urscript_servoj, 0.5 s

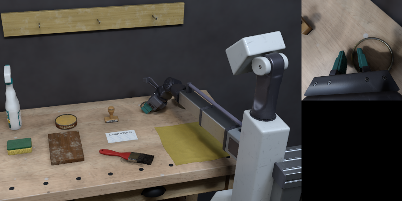R joints -14 151 151 30 -61 130, 799 265 21, 37 54 -76, 83 -56 0, 30. Torso joints 569. Base. Camera -934 716 1075, 84 -23 -49, -25 -97 2
servoj([-0.2391, 0.151, 0.151, 0.5238, -1.0651, 2.2688])
rq_move(174)
set_torso([0.569])
set_base([0.000, 0.000, 0.0000])

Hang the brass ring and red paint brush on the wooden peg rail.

servoj([-0.2407, 0.152, 0.152, 0.5138, -1.0714, 2.2748])
rq_move(255)
set_base([0.000, 0.000, -0.0001])
